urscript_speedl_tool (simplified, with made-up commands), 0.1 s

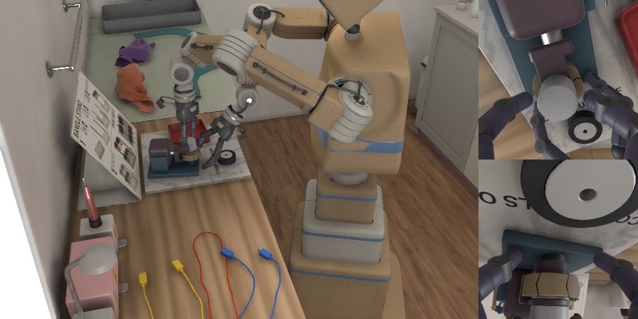R -150 869 1233, -63 74 -24, 36 1 -93, 71, tips 0 -44 146, 0 43 146. L -177 809 1229, 0 100 0, 18 0 98, 50, tips 0 33 146, 0 -33 147. Base. Camera 1711, -2 58 81, 100 4 0

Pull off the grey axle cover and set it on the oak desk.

right: speedl(in_tool([0.001, 0.001, 0.004, 0.00, 0.00, 0.00]), a=5)
right: rq_move(111)
right: set_thumb([0.000, 0.000, 0.000])
right: set_index([0.000, 0.000, 0.000])
left: speedl(in_tool([0.000, 0.000, 0.000, 0.00, 0.00, 0.00]), a=5)
left: rq_move(154)
left: set_thumb([0.000, 0.000, 0.000])
left: set_index([0.000, 0.000, 0.000])
set_base([0.000, 0.000, 0.00])
